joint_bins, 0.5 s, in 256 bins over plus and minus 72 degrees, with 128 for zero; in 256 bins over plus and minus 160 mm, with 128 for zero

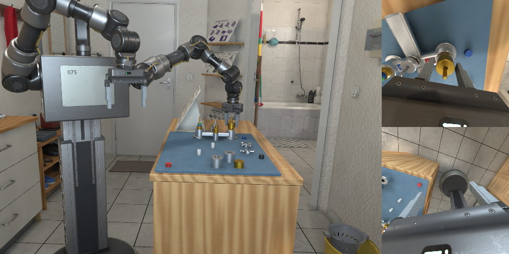R joints 141 -12 -121 91 -44 48 -161, 452 61 1144, 0 0 -100, 0 -100 0, 110. L joints 27 121 -78 91 -43 27 19, 118 775 954, 0 0 -100, 83 55 0, 50. Torso joints 734. Base. Camera 1456 -258 1292, -85 49 -21, 49 87 3

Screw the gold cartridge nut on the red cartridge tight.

128 128 128 128 128 128 128 255 148 125 127 124 108 123 221 117 128 128 128 128
